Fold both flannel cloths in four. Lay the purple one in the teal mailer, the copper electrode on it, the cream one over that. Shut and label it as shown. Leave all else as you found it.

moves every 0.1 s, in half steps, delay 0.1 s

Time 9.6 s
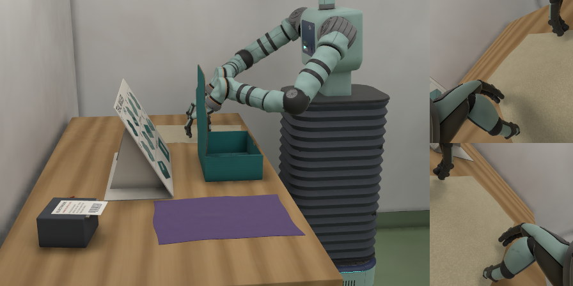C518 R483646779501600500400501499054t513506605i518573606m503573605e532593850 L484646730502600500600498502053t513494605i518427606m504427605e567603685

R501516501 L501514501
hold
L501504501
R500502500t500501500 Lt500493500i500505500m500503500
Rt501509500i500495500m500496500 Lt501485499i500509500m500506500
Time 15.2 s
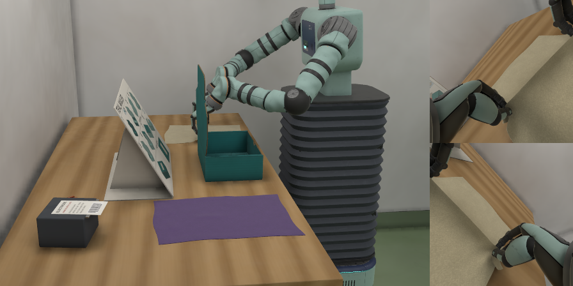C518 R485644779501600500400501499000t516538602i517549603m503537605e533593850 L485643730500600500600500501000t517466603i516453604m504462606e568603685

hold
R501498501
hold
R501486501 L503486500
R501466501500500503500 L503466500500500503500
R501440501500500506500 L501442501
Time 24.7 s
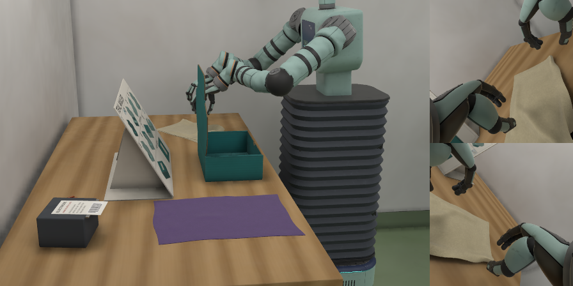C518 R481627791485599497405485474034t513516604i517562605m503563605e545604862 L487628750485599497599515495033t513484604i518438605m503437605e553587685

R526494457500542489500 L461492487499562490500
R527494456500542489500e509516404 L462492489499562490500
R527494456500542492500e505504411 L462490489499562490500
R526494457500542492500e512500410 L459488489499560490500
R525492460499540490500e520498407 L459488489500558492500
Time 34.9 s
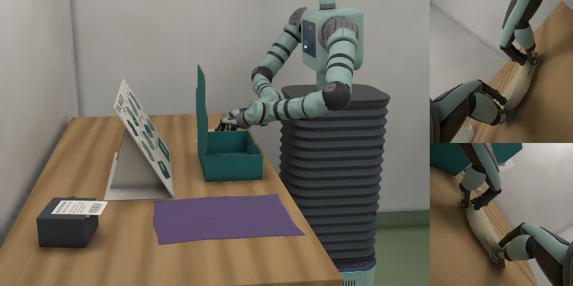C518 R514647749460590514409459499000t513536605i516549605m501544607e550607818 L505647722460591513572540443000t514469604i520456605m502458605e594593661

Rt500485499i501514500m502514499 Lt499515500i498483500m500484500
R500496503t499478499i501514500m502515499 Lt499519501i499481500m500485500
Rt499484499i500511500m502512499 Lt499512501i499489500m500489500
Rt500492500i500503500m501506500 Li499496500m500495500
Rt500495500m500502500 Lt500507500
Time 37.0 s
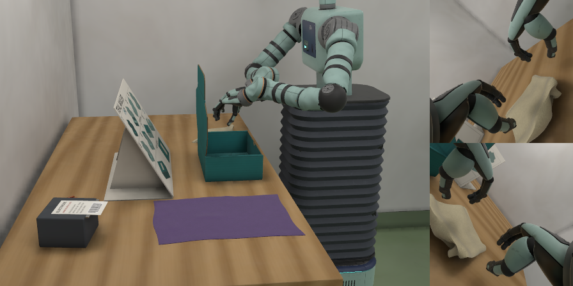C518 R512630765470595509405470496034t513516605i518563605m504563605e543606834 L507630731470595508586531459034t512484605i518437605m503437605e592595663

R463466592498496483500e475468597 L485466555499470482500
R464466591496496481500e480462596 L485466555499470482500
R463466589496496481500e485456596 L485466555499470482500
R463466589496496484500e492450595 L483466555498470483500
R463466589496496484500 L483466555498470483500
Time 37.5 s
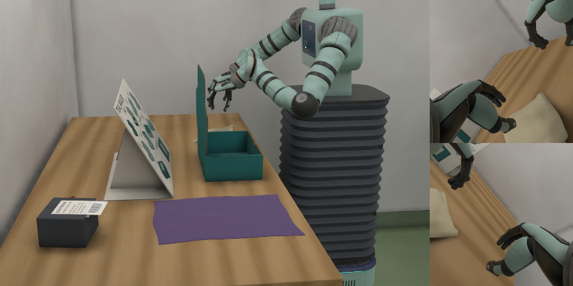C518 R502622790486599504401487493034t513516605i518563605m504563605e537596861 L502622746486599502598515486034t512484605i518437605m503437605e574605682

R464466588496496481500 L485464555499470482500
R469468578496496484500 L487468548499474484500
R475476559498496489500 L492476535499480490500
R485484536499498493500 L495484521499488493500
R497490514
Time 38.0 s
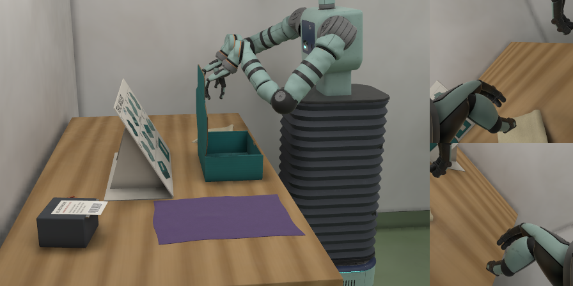C518 R494615810500600500401500489034t513516605i518563605m504563605e540583882 L499615759499600501600501510034t512484605i518437605m503437605e560608706

hold
hold
R501498499
hold
hold
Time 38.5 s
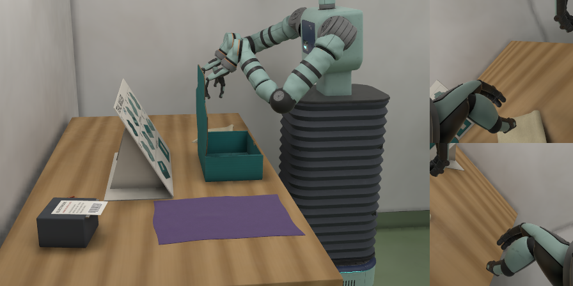C518 R493614811500600500401500489034t513516605i518563605m504563605e540582884 L499614759500600500599500511034t512484605i518437605m503437605e559608709

hold
L503498497
hold
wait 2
B500501500
B500504500
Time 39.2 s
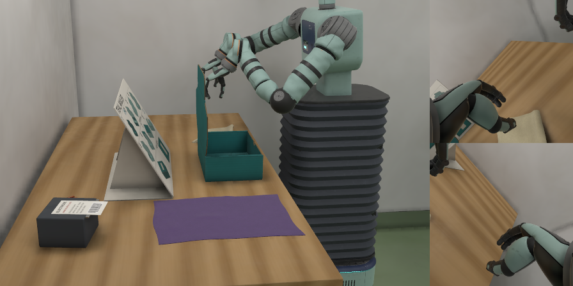C518 R493614811500600500401500489034t513516605i518563605m504563605e540582884 L499614759500600500599500511034t512484605i518437605m503437605e559608709

B500510500
R503496494 B500515500
B500520500
B500526500
B500531499
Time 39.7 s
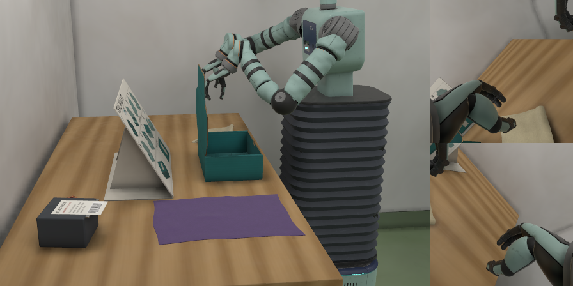C518 R494614805500600500401500489034t513516605i518563605m504563605e541582877 L499614753500600500599500511034t512484605i518437605m503437605e560608702

B500535499
B500540500
B500544500
B500548499
B500552499
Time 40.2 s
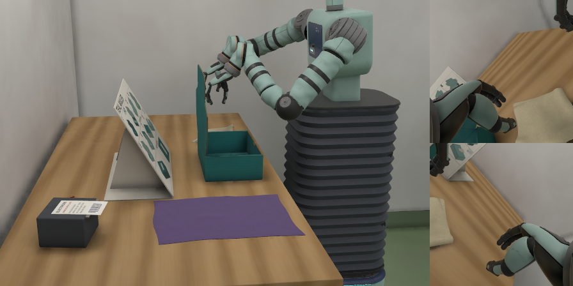C518 R496614785500600500401500489034t513516605i518563605m504563605e543582857 L501614733500600500599500510034t512484605i518437605m503437605e562608682

B500556500
B500560500
B500562499
B500565499
B500567500
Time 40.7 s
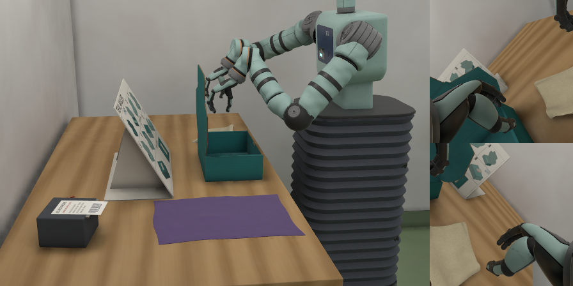C518 R499614756500600500401500489034t513516605i518563605m504563605e547582825 L504614704500600500599500510034t512484605i518437605m503437605e565608650

B500568500
B500570499
B500571499
B500572499
B500573499
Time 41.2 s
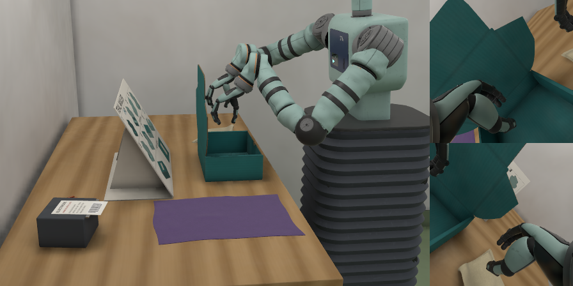C518 R503614715500600500401500490034t513516605i518563605m504563605e551582787 L508614663500600500600500510034t512484605i518437605m503437605e569608612

B500572499
B500571500
B500570500
B500569499
B500568499
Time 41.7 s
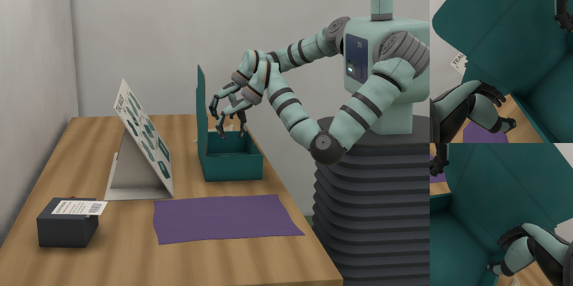C518 R507614678500600500401500490034t513516605i518563605m504563605e555582747 L512614626500600500600500510034t512484605i518437605m503437605e572608572

B500566499
B500563499
B500560500
B500557500
B500553499
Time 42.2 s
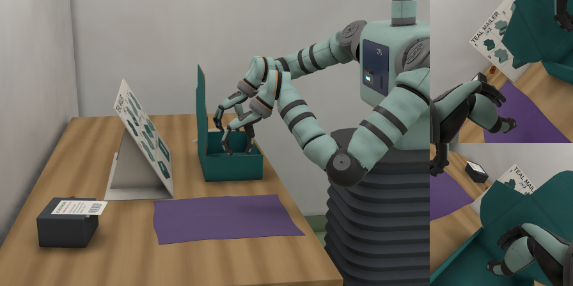C518 R510614642500600500400500490034t513516605i518563605m504563605e558582711 L515614590500600500600500509034t512484605i518437605m503437605e575608536

B500550499
B500546500
B500541500
B500537499
B500532499
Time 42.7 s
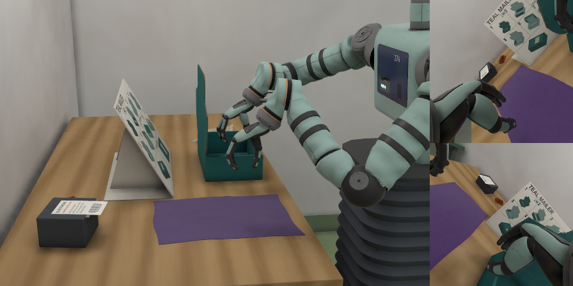C518 R513614612500600500400500490034t513516605i518563605m504563605e561582684 L518614560500600500600500509034t512484605i518437605m503437605e578608509

B500527500
B500522500
B500517500
B500512500
B500506500
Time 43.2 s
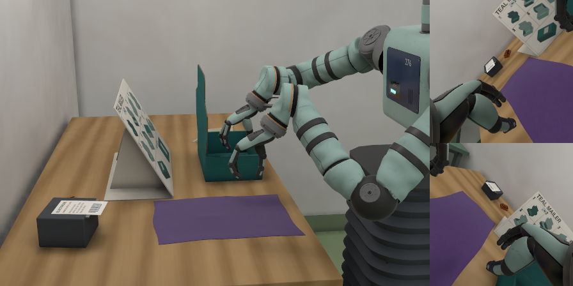C518 R514614599500600500400500491034t513516605i518563605m504563605e562582670 L519614546500600500600500509034t512484605i518437605m503437605e579608495

hold
L501496504
hold
hold
hold
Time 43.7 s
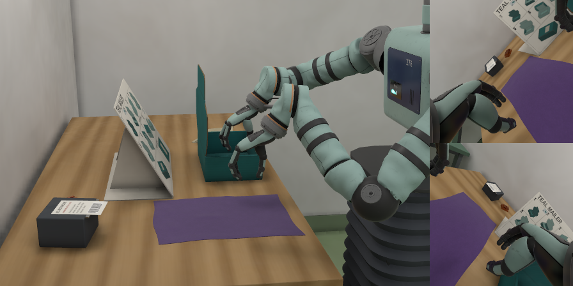C518 R514614597500600500400500491034t513516605i518563605m504563605e563582669 L519614545500600500600500509034t512484605i518437605m503437605e579608493

R492522491t500498500i500503500m500502500 L495522494t500502500i500498500m500498500
R479550487500498500500t500492500i500508500m500508500 L485550492500498500500t500507500i500492500m500492500
R471570483t500490500i500510500m500509500 L475570491500496500500t500510500i500490500m500490500
R465582480500496500500 L471582489
R465590478 L471588489501498501500
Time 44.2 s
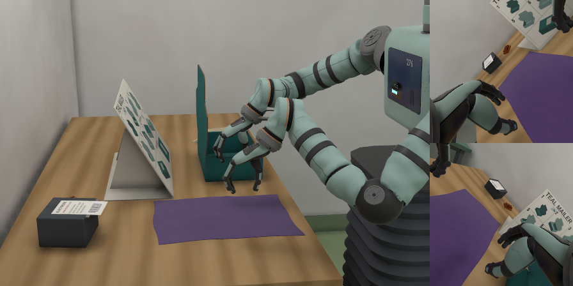C518 R510624595501600500401501490046t513510605i518569605m504569605e563587665 L515625544501600500599499511045t512489605i518431605m503431605e580608490

R467588479500498503500i500501500 L472586488501496501500e500496489
R474572484500498503500 L479572489
R485556490499498501500 L486556494
R495538494 L494538497
R499522499 L501520501
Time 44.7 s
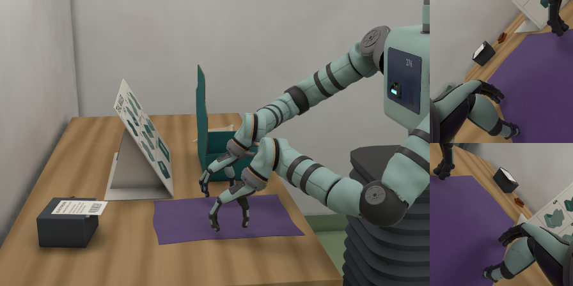C518 R502647590502600501401502487054t513506605i518573605m504572605e564596656 L508647541501600500599499513054t512494605i518427605m503427605e581608488

R501508499 L503508500
Rm500501501
hold
Lt501500499
Rt500502500i500497500m500498501 L503504500t501499499i500503500m501503500
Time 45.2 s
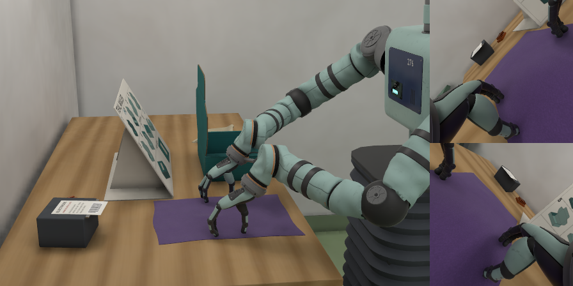C518 R502649590500600500401500487054t513506605i518573605m503572605e564597656 L508649541500600500599500513054t512494605i518427605m503427605e581608488

R504504502t500504500i500495500m500495501 L506504500t500496500i500506500m500505501
R507504502i500495500 L507504502500498497500t500494500
R508504500t500504500i500495500m500495500 L508504500i500505500m500505500
R508504500t500504500i500495500m500495500 L508504500t500495500i500505500m500505500
R510504502t500504500i500495500m500495500 L508504500t500496500i500505500
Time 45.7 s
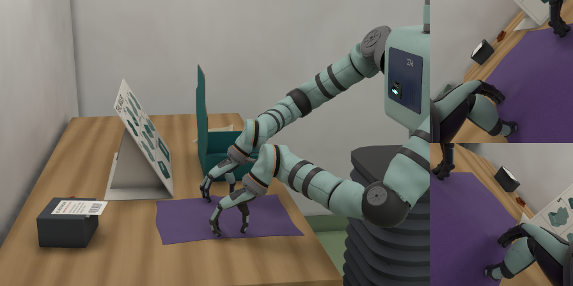C518 R502649590500600500401500487048t513508605i518568605m503569605e565597656 L509649541500600500599500514046t512490604i518431605m503430605e582608488

R510504502t500504500i500495500m500495500 L510504502t500496500m500504500
R508504500t500504500i500495500m500495500 L511504500t500496500i500505500m500504500
R507504502t500504500i500495500m500495500 L510504499t500496500i500505500m500504500
R508504503t500504500i500495500m500496500 L508504500t500497500m500504500
R510504502t500504500i500495500m500496500 L508504500t500497500i500505500m500504500
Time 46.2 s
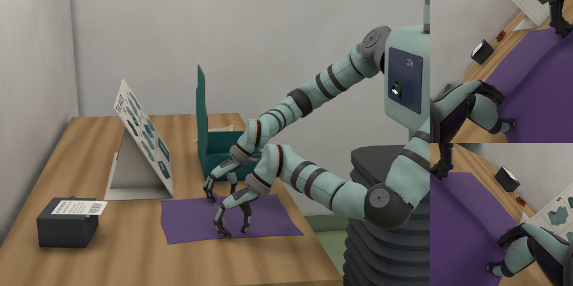C518 R504649590500600500401500487034t513515605i518562605m503562605e566597657 L511649541500600500599500514034t513483604i518435605m503437605e583609488

R510504502t500504500i500495500m500496500 L510504502t500497500m500504500
R510504502t500504500i500495500m500496500 L510504502t500497500i500505500m500504500
R508504500t500504500i500495500m500496500 L508504500t500497500i500505500m500504500
R507504502t500504500i500495500m500496500 L508504500t500497500m500504500
R510504502t500504500i500495500m500496500 L510504499t500497500i500505500m500504500
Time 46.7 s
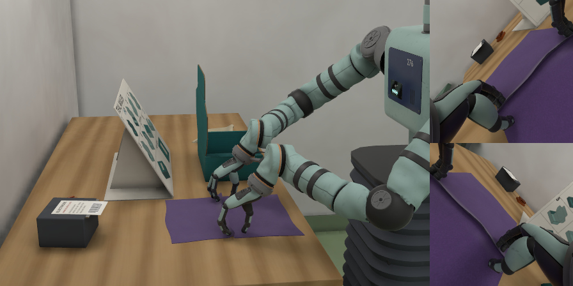C518 R506649590500600500401500487022t512521604i518556605m503556605e567598658 L512649542500600500599500513025t513479604i518439605m503442605e584610488

R510504502t500504500i500495500m500496500 L511504500i500505500m500504500
R510504502t500504500i500495500m500496500 L510504502t500497500i500505500m500504500
R510504502t500504500i500495500m500496500 L508504500i500505500m500504500
R508504503t500504500i500494500m500496500e498496504 L508504500t500497500i500505500m500504500
R507504502t500504500i500494500m500496500 L508504500t500497500i500505500m500504500
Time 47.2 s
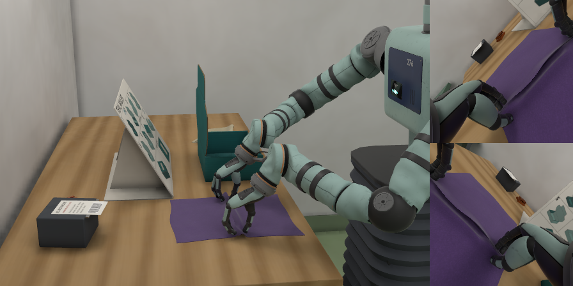C518 R508649590500600500401500487010t513528604i518550606m504550605e567598658 L514649542500600500599500514016t513475604i518444605m503448605e585611487

Rt500504500i500494500m500496500 Li500505500m500504500
Rt500504500i500494499m500495500 Lt500497500i500505500m500504500
R504504502t500504500i500499499m500495500 Lt500497500i500505500m500504500
R504502502t500505500m500495500 Lt500497500i500505500m500504500
R503494500t500506500m500495500 L504496499t500497500i500506500m500504500
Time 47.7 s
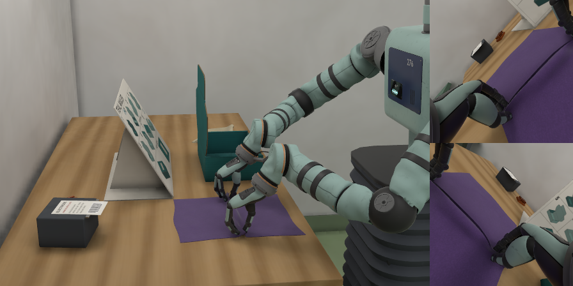C518 R508649590500600500401500487001t513531605i518544606m503545605e567598659 L514649542500600500599500514007t513471604i518450605m503453605e585611487

R503486500m500495500 L504486499t500497500i500506500m500504500e496494496
R503474500t500503499m500497499 L503474500t500496500i500506499m500505500e492492497
R503468500t501513495i499493498m500494497 L503468500t500496500i500507499m500505500
R503478500t502523491i499487495m501491495 L503478500t500494500m500506500
Rt503528487i499483493m501489494 L503490500t500498499i500506498
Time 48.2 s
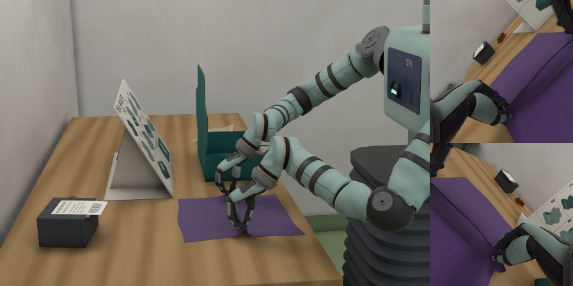C518 R508644591501600500401501487000t513533605i517545605m503543606e566596660 L515644542501600500599499513000t513471605i518456606m503458607e585610487

Lt500491497i499505498m501505497
Lt501481493i498511495m501508495
Lt502472489i497516493m501510494
Rm499490494 Lt503470487i498518491
Lt503471487
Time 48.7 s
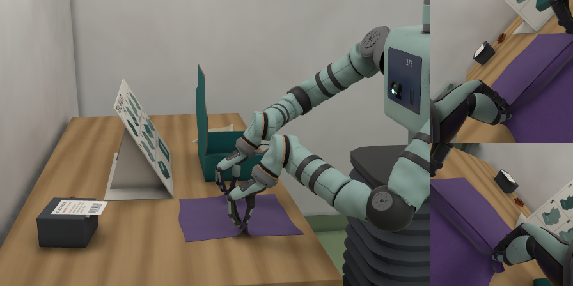C518 R508644591501600500401501487000t513533605i516544605m505543606e566596660 L515644542501600500599499514000t513470605i518458606m505459607e584610487

Lm499512493
hold
hold
hold
hold
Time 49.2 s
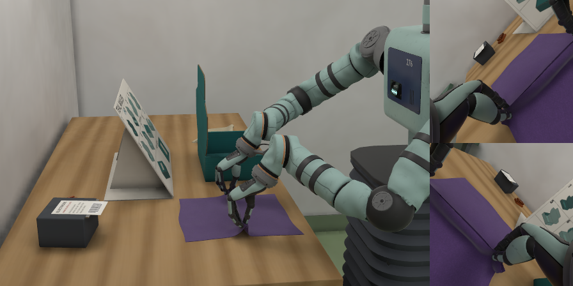C518 R508644591501600500401501487000t512533605i516544605m504543606e566596660 L515644542501600500599499514000t513470605i517457606m502460606e584610487

hold
Lm502508495
hold
hold
hold
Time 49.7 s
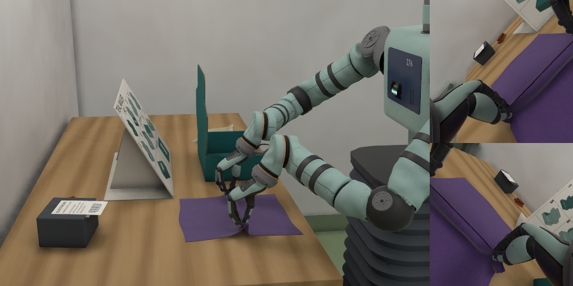C518 R508644591501600500401501487000t512533605i516544605m504543606e566596660 L515644542501600500599499514000t515470605i517457606m504461606e584610487

Lm500509495
hold
R501486499 L501488499
R501466499500500503500 L501468499500500503500
R503442500500500506500 L503442500500500506500
R503416500500500506500 L503418503500500506500
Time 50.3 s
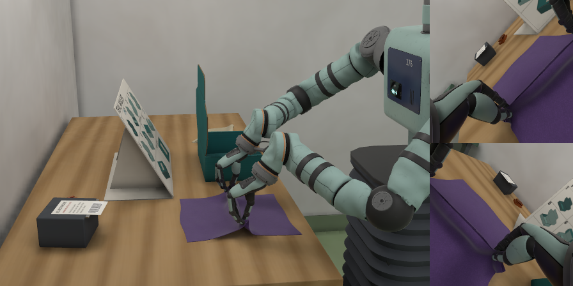C518 R508641591500600500401500487000t512533605i516544605m504543606e566595660 L515641542500600500599500514000t515469605i517457606m503463605e584610487

R503402500500498506500 L503402503498500507500e477488513
R503398500500500506500e476458509 L503398503498500507500e473484517
R501398499500500506500e473454506 L499398501497502506500
R501400499500502506500 L496402501497502506500
R496416498500508506500 L484420504500508506500
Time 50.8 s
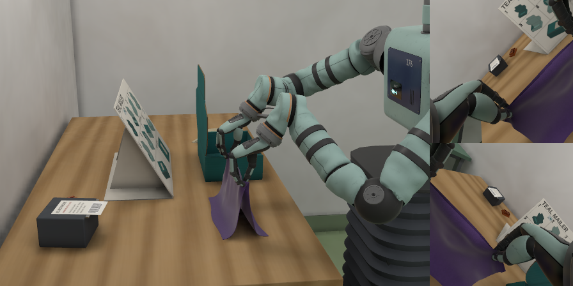C518 R508615591494600499401494487000t512533605i516544605m504543606e561586663 L514615543494600499599506513000t515469605i517457606m503463605e579607491

R486446497500518506500 L460446507500518506500
R479470495501526504500 L436472508500526506500
R473486495501532504500 L420486509501534504500
R472492496501536504500 L413492510503536506500
R472492496501538504500 L412492508504536507500
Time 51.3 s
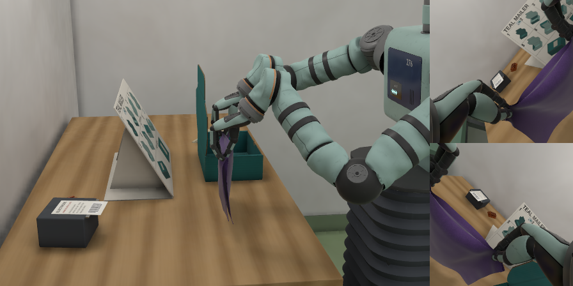C518 R503602590489599501401489506000t512533605i516544605m504543606e554580657 L501602545490599501599510493000t515469605i517457606m503464605e568596491

R472494496503536506500 L413492510503538506500
R473494498503536506500 L413494510503538506500
R473492498501536504500 L413494510504536507500
R472492496501536504500 L413494510503536509500
R479500495503532506500 L426500506503532509500
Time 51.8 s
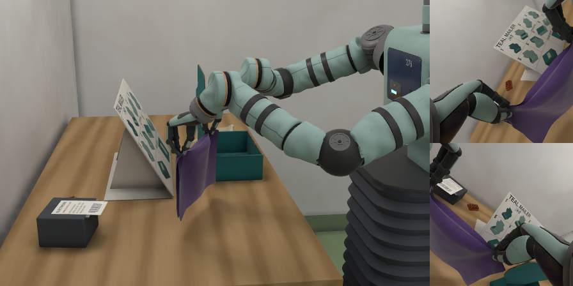C518 R494601590487599507410485540000t512533605i516544605m504543606e549580645 L475601549488599507590514459000t516469605i517457606m503464604e559582494

R495514488503524506500 L453514497503524509500
R512530483504516507500 L486530488504516510500
R531544477504508507500 L516546479505506509500
R542550472504502507500e513532485 L536552472504500507500
R545550469505500509500 L545552466504500507500
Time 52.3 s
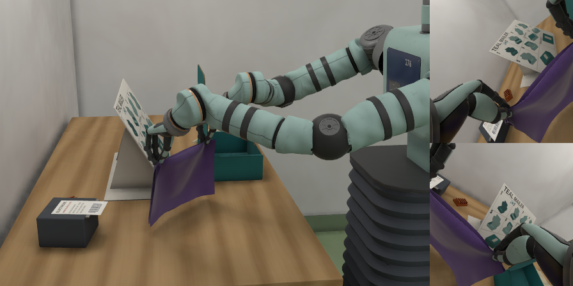C518 R493608587484598512421480557000t512533605i516544605m504543606e549585635 L465608548483598512579521443000t516469605i517457606m503464604e557579498

R546550468504498507500 L546552468505500506500
R548550469505498506500e536556469 L546550468505500506500
R548548469505500506500e548566461 L548550469505500506500
R549548468504500507500e548558461 L548550469505502506500
R548548469504500507500e545548466 L546550468504502507500
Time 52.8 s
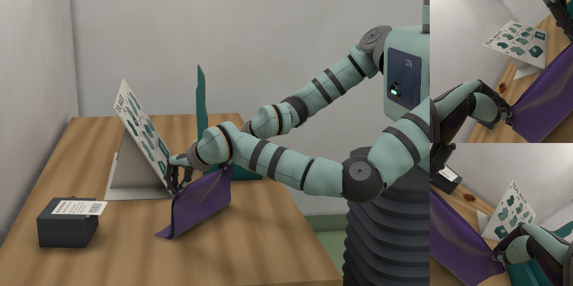C518 R504621579478596517422472556000t512533605i516544605m504543606e558599627 L476621539477596516578528444000t516469605i517456606m503464604e570596485

R546548470505500506500e544540468 L546548468504500507500
R543544470505500506500e544536468 L545544472505500506500
R541538473504500507500e541530470 L539540474505500506500
R538536476504500507500e539526474 L538536476504500504500
R535534479503500506500e535520476 L536532477504500504500
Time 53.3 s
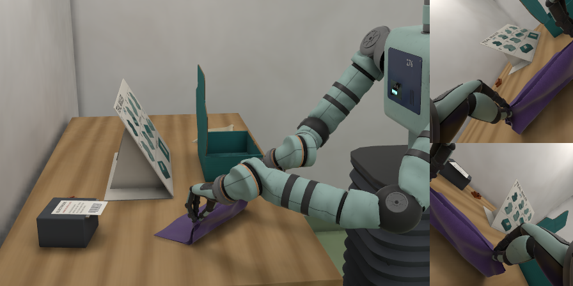C518 R517636569471593521424464554000t512533605i516544605m504543606e571611618 L489636530471593521576536445000t516469605i517456606m503464604e585606477

R535532479503500506500e533518477 L535532479504500504500
R535530479503500506500e531514477 L533530480504500504500
R532528481504500504500 L530528480503500506500
R525520485 L525520485
R516512491500500503500 L517512492501500501500
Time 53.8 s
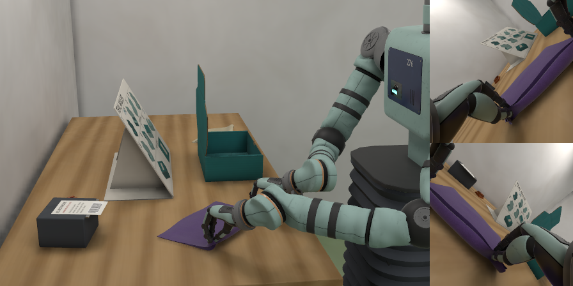C518 R526645563466591525426458553000t512533605i516544605m504543606e581616611 L498645524466591524574542447000t516468605i517456606m503465604e597611472

L507506499
Lm501505497
hold
hold
hold
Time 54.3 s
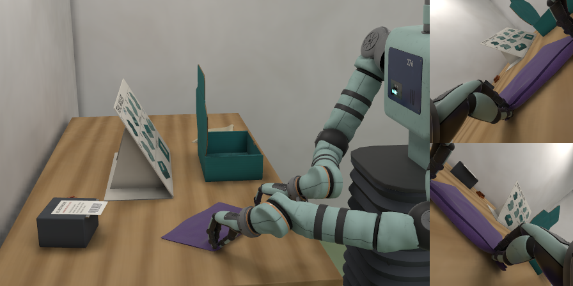C518 R528647561465590525427457553000t512533605i516545605m504543606e582616610 L500647522465591525574543447000t517468605i517456606m504464604e599611471

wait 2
Rt503526488i501486493m500491495 Lt499475489i498518492m499504497
Rt502512494i501496497m499501497 Lt497488495i500506497m499495500
Rt501493499i502511500m499513499 L501496501t496506499i500490500m499484502
Rt501483499i503517500m499517499 Lt495515499i500483500m499478502
Rt500480500i502518500 Lt495518500i499481499m499479501
